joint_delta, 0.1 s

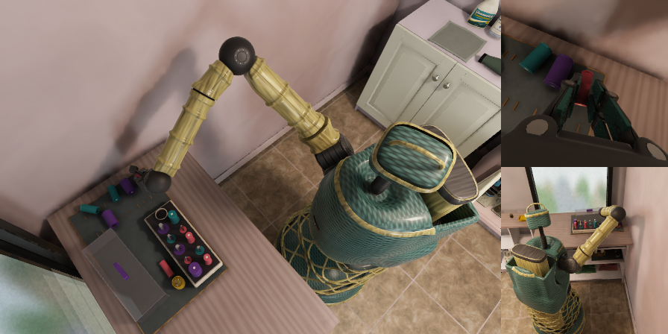R joints 139 30 29 106 86 68 119, 812 -333 65, 37 -51 -77, -83 -55 -3, 22. Torso joints 413. Base. Camera 571 294 1212, -14 -45 -88, -97 25 3

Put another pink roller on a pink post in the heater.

R516515537490580511492492 B500500500
